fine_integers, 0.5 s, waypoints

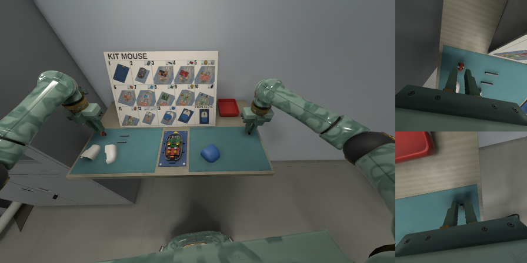R 533 -289 17, 0 0 -100, -5 -100 0, 16. L 583 382 50, -1 0 -100, -9 -100 0, 17. Base. Head -6 51. Camera 167 -8 486, 63 -7 -77, -11 -99 0
53266,-28941,1723,-31384,792,-75,1608,58348,38168,5007,31345,-1422,-77,1722,0,0,0,-1063,8853

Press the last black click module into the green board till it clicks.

53253,-28875,1882,-31472,797,-51,7,58330,38178,5012,31343,-1422,-77,1722,-6,9,1,-1067,8845
